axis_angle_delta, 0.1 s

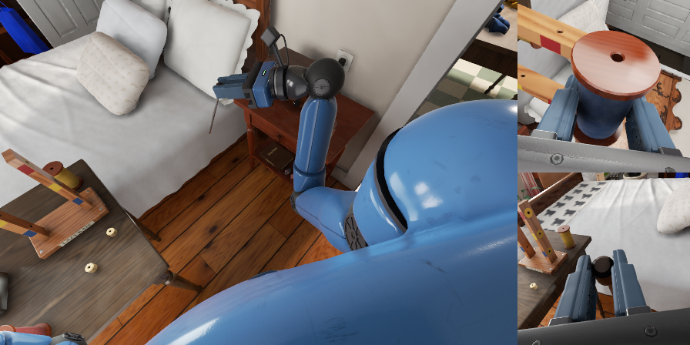R 514 -193 342, 68 68 -26, 71 -71 0, 20. L 516 393 335, 95 -8 -32, 32 12 94, 45. Base. Camera 98 -49 666, 46 -26 -85, -50 -86 -1

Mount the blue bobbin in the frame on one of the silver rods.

right position: 0.1 0.4 0.0; rotation: -0.68 -0.73 -0.03 0.1; gripper: 0.0
left position: 0.1 0.4 -0.2; rotation: -0.98 0.12 -0.18 0.2; gripper: 3.5
base: 0.7 -2.9 -1.7
